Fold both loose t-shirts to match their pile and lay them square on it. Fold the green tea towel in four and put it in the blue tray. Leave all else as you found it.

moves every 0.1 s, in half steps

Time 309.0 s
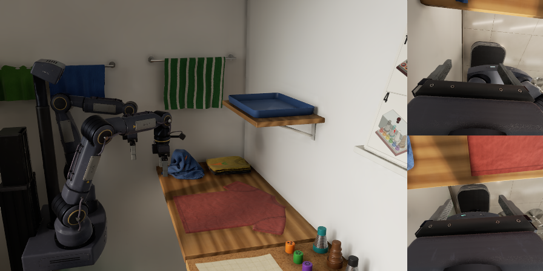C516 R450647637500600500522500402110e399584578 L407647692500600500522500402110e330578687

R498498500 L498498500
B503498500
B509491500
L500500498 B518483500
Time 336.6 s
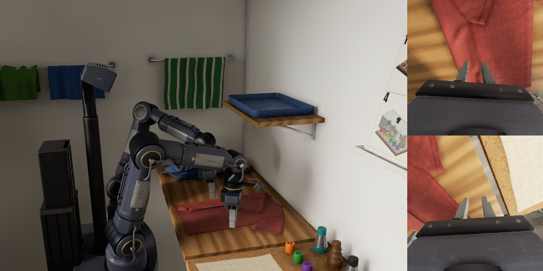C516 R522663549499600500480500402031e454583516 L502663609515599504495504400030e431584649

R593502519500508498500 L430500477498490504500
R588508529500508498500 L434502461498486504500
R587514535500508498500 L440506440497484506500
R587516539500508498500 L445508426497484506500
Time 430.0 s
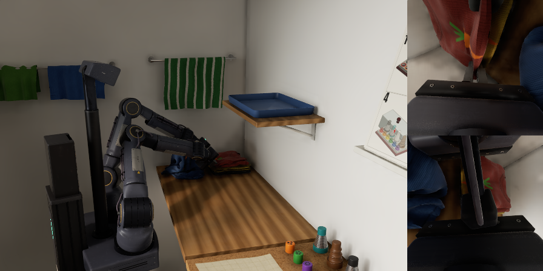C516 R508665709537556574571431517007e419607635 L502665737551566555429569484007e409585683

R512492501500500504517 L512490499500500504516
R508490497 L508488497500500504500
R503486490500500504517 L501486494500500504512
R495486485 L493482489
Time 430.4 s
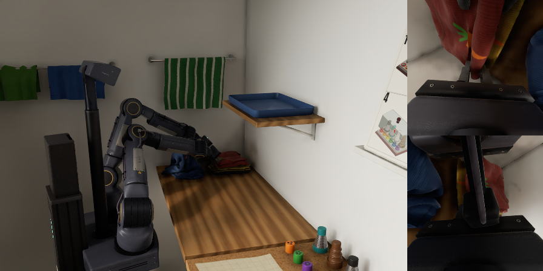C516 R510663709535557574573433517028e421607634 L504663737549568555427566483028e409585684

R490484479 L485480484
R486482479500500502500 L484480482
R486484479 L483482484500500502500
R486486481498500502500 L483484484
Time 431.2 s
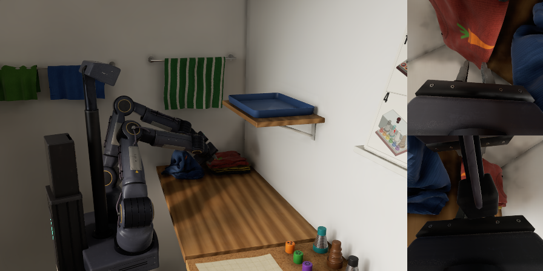C516 R505657701533559573575436518028e417601628 L497656731547570554425564483028e400583684

R490482483500500504500 L489480487500500504500
R492482483499500506500 L489478487499500506500
R494482481499500506500 L489478487499500506500
R492480483499500506500 L491478487499500506500
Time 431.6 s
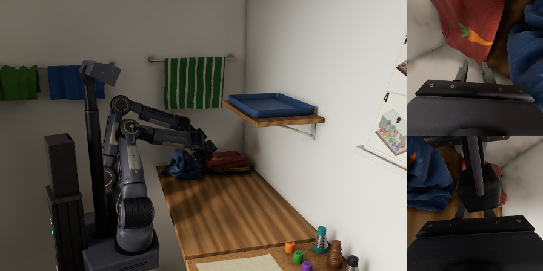C516 R504654698531561573577439518031e416598625 L495652729544572553423561482031e397582684

R491480485497500506500 L491478485499500506500
R493478485497500506500 L491476487499500506500
R493478485499500506503 L491476489499500506503
R493478485499500506500 L493476489499500506500
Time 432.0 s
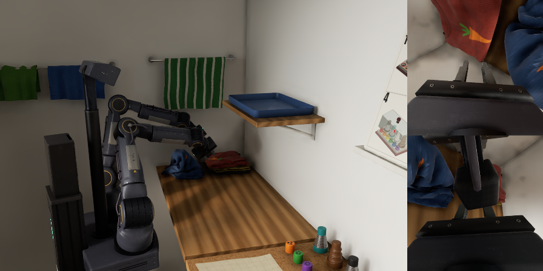C516 R502650695528563572580443519031e415597622 L493647726541574553420557482031e395582683

R495478485500500504500 L495476487497500506500
R497478486500500504500 L495476489
R497478488499500506500 L495478489500500504500
R497482492 L497482492500500504500
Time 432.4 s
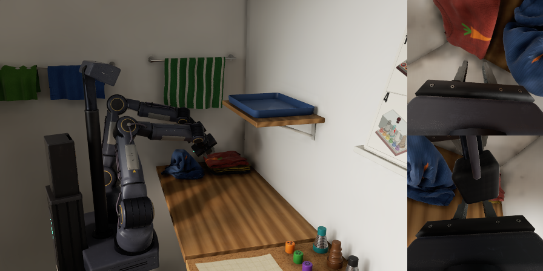C516 R501645693525565572582446519034e415595620 L492642724539576552418554481034e394581683

R499486492500500502500 L499486492500500504500
L498490496
R498496498
hold
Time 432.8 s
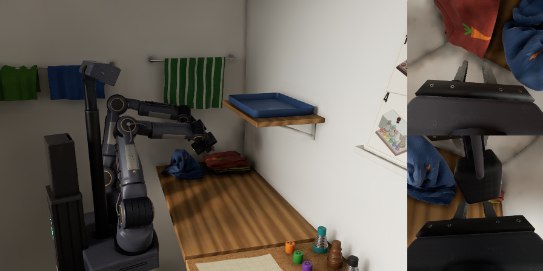C516 R501643692525565572583447519034e415594619 L492640724537577552417553481034e394581683

hold
hold
R500498496 L502500496 B500500501
R505498492500502500500 L507500493 B499500504
R511498489500504500500 L513498489500502500500 B498499507
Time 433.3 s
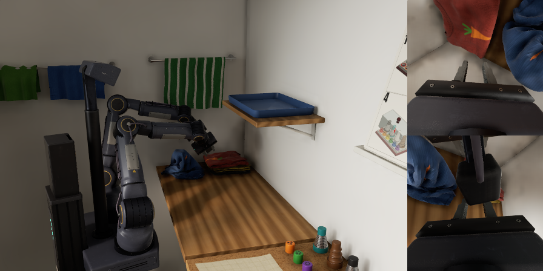C516 R501643692525565571583447519034e415594619 L493641724537577552417552481034e395581683

R514498485500504500500 L518496486500504500500 B498499510
R516498481500504500500 L522498484500506500500 B498499512
R520500480500506500500 L526500482500506500500 B497499514
R522500478500508500500 L530498481500506500500 B497498516
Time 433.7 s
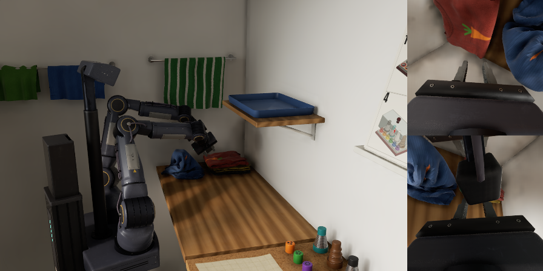C516 R502644692525565571583447519034e415594619 L493641724537577552417552481034e395582682

R525498474500508500500 L532496477500508500500 B496498518
R529498473500508500500 L537498476500508500500 B496498520
R529498473500508500500 L539498474500508498500 B496499521
R531500471500510500500 L541498472500510498500 B496498522
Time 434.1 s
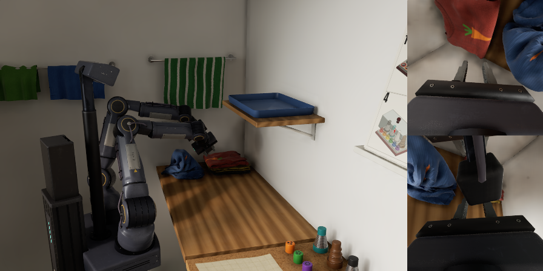C516 R502643692525566571583448519034e416594619 L493641724537577552417553481034e395583680

R531500471500510500500 L541500474500510500500 B495498523
R531498469500510500500e515492495 L543498472502510500500 B495498523
R531498469500508500500 L543498472502510500500 B495498523
R531498471500508500500 L541498472500508500500 B496498522
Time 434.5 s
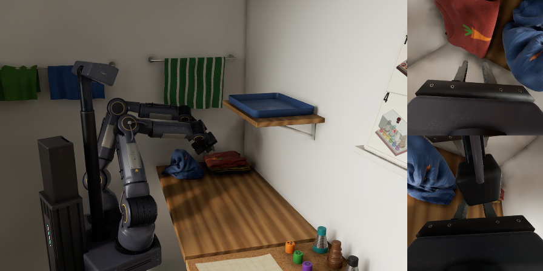C516 R502643691525566571583448519034e416592618 L493641723537577552417552481034e395584677

R531498471500510500500 L541500474500508500500 B496498522
R529498473500510500500 L539498476500510498500 B496498522
R527498475500508500500 L535498475500508498500 B496498520
R524498476500506500500 L530498477500508500500 B496498518
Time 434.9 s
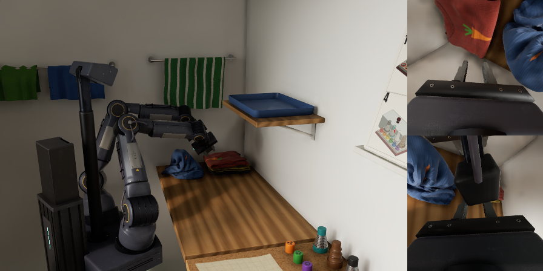C516 R502643691525566571583448519034e416592618 L493641723537577552417553481034e395586675

R522500478500506500500 L530498479500508500500 B496499516
R518498482500506500500 L524498484 B497499514
R514498485500506498500 L519498488500504500500 B498499511
R511498487 L517498490500504500500 B498499509
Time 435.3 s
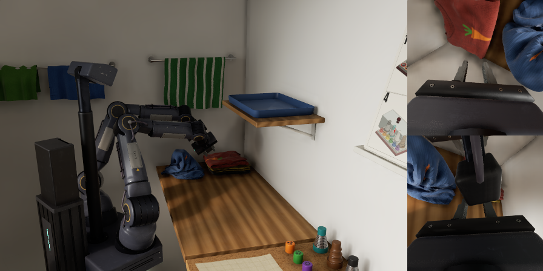C516 R502643691525566571583447519034e416591618 L493641723537577552417552481034e396588674

R507498491500502500500 L511498491 B499499507
R503498494 L505498492
R502500498
hold
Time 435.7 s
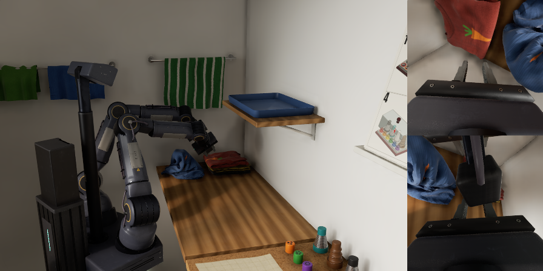C516 R502643691525566571583448519034e417591618 L493641723537577552417552481034e396588674

hold
R496500500496498500500 L490496495498496500500
R496502500492498501500 L481496490494490499504
R494502501488496501500 L469494485488486499500
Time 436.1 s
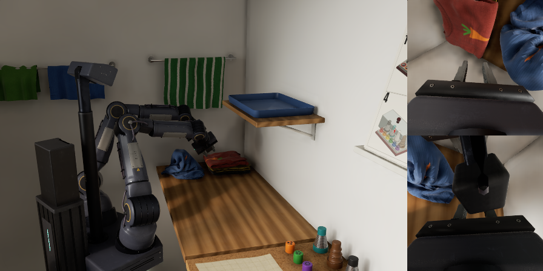C516 R502644691524569569583449522034e417592619 L491640722535579551418552475034e395587673

R492504501484494500500 L460494482486482499507
R490506503482494500500 L456494480484480498500
R490506503480494500500 L456496480484478498510
R489506505480494500500 L456496482484478498500
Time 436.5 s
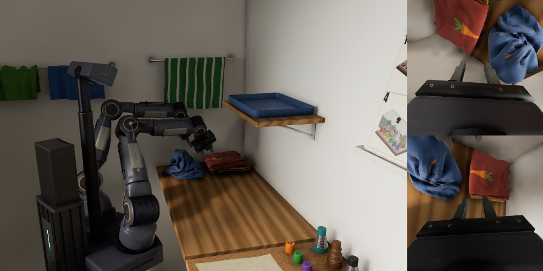C516 R500645692521578559582453534034e417594623 L482639718529584546424549457044e389585672

R491508505480494502500 L457498484484478498500
R492510503480494502500 L459496486484478498500
R490510503480492500500 L459498484482478498505
R489510505482492500500 L459498486482478498500
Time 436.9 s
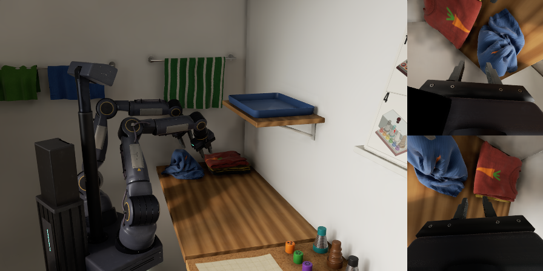C516 R498648694517586548580459544034e418598628 L473639715523589540434544440049e384583672

R489510505482492502500 L461498488484478498500
R491512505482488502500 L461500490486476499500
R492512503484484500500 L463502490490476499503
R492514503484480498500 L463502490490474499500
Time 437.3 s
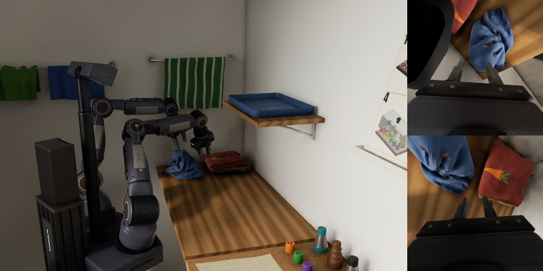C516 R496651695513592537575466557034e421601632 L465640713518592535447539425052e379582672

R489514505484478498500 L463504492490474501500
R491514505484478500500 L464506494492474501500
R489516505484478500500 L464510494492474501503
R491518505484478500500 L466512495492474499500
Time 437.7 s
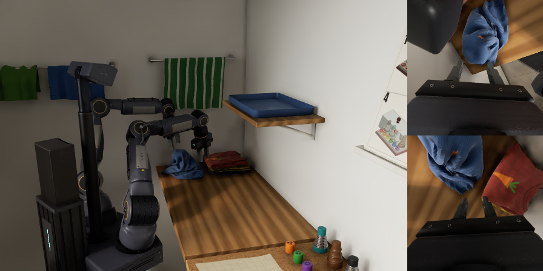C516 R494654696508596528566473570034e425603635 L458641712512594532460534415055e376581671

R489518507486478501500 L466512497492474499500
R491516505486480501500 L468512497492476501500
R491516505486480499500 L470512497492478501500
R494514503490484499500 L478510500494482499500
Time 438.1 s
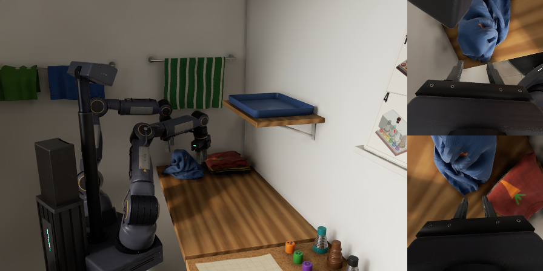C516 R492658698505598517552483584034e428607639 L451645712506596527479528406055e373581671

R496510502492490501500 L484508500496486500503
R498504500496494500500
L498500498
hold
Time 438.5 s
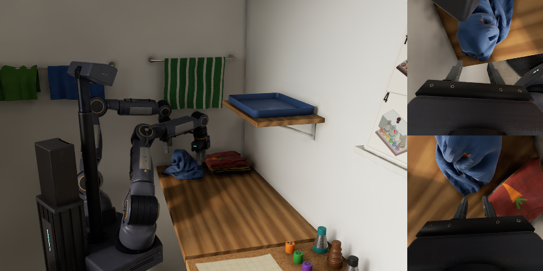C516 R492659699504599515549485586034e429608640 L449645712505596526483526405058e373581671

hold
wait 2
R498500500498498502500 L492504497498494500500
R498502500496496502500 L486514499494490499500
R498506502494494501500 L480524500490486499500
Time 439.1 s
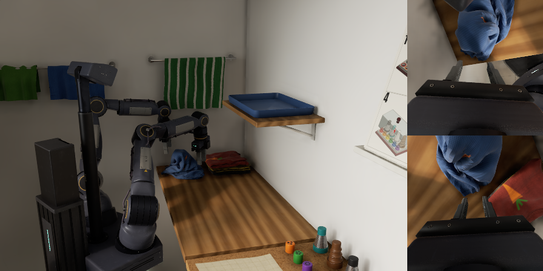C516 R492660699503599514548487587034e430608641 L448647712504597524486525404058e372581671

R496510502492492501500 L478532500488482497500
R496514502490492501500 L478538500488480497500
R496516502490490501500e515512510 L478542498486478499500
R496518502492490501500e515510508 L484544498486478499500
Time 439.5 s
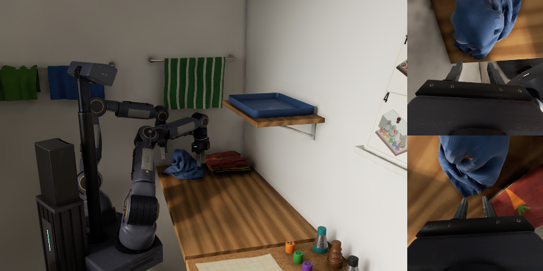C516 R491663700502600506542493591034e433611643 L443655712503599515501515401058e371581673

R496520502492492501500 L488548501486478497500
R496524500492492501500 L492552501484478496500
R496526500496492502500 L494548501486482497500
R498524498498494502500 L496540500488486497500
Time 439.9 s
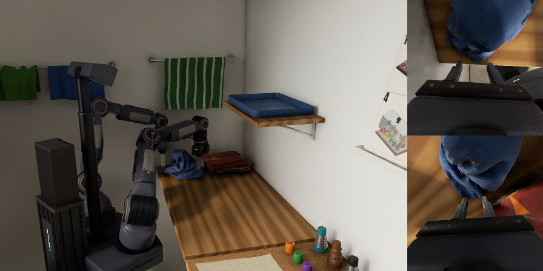C516 R490668700500600501536499593034e434614645 L441666713504600505517504402058e373583675

R498516498498496502500 L496528498492490497500
R498508498498498500500 L498514498496494498500
hold
L500498498
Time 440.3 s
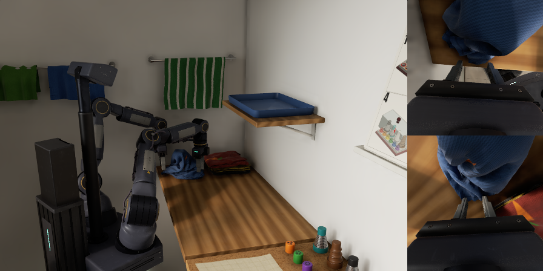C516 R490671700500600500534500594034e434615646 L441670713505600501522500402058e374583676

hold
R500498498500500500504 L500500498
R500502498 L500504498
R500508496500500500508 L498508498
R500514496 L498514498
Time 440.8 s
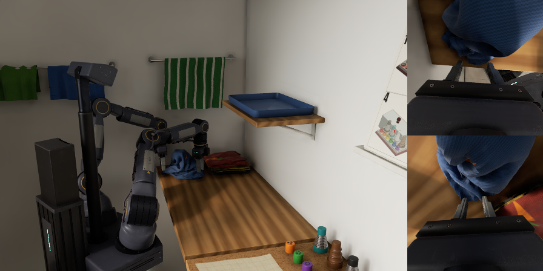C516 R490671700500600500534500594039e434616646 L441672713505600501522500402058e374583677

R498518496500500500509 L496518496
R499520494 L496522496
R499518494 L498520498
R500512496 L498516498
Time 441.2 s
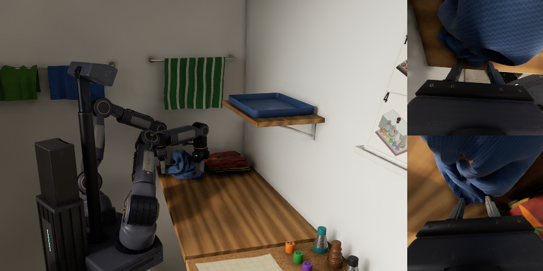C516 R490676700500600499534501594048e432617647 L440676713505600501522500402058e376584677

R500510496 L498512498
L498506498
R498500498502500500503
hold
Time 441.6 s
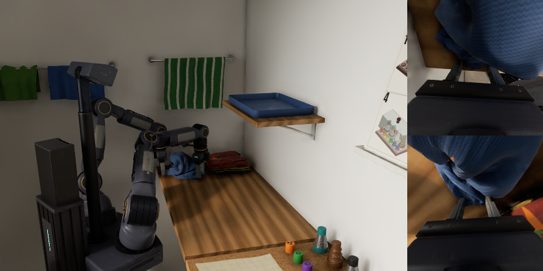C516 R490677699500600500534500594048e432617647 L440678713505600501522500402058e376584678

hold
hold
hold
R500500498500500500497
hold
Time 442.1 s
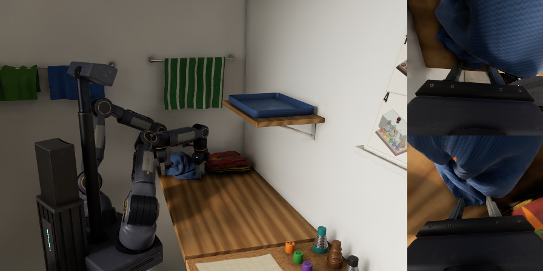C516 R490677700500600500534500594051e432617647 L440678713505600501522500402058e376584678

hold
R500498498500500500509
hold
hold
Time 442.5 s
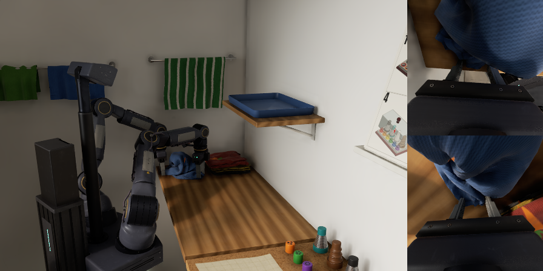C516 R490677700500600500534500594048e432617647 L440678713505600501522500402058e376584678

R498502496 L500502498
R498504496
R500504498 L500502498
R500502498 L500502498
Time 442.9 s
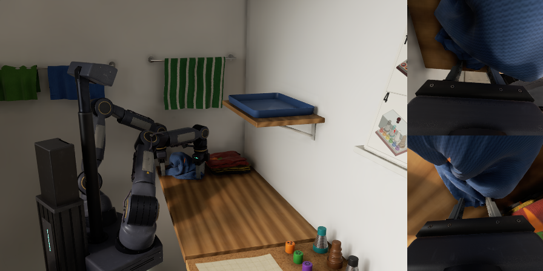C516 R490678699500600500534500594050e432617647 L440679713505600501522500402058e376584678

R500502498 L500504498
R500504498500500500492 L498504498500500500490
R500504498 L498504498500500500490
R500504498 L498504498500500500490
